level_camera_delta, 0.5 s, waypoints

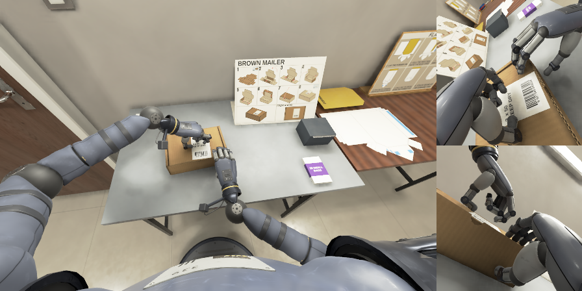R -7 573 348, -20 58 79, -11 -81 57, 53, tips 15 13 124, 21 81 126, 4 81 125, -13 82 122, -27 83 109. L -83 550 399, 14 99 3, -96 14 -25, 26, tips 16 -19 106, 16 -76 107, 6 -43 75, -10 -40 66, -22 -40 60. Base. Head -6 54. Camera 627, 0 81 59, 100 0 0

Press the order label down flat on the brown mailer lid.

R499503500499500500497t501500500i500499500m500494499r500499500l500500500 L502492501503500487501t500501500i500501500m500500500r500500500l500500500 B500500500 E501500
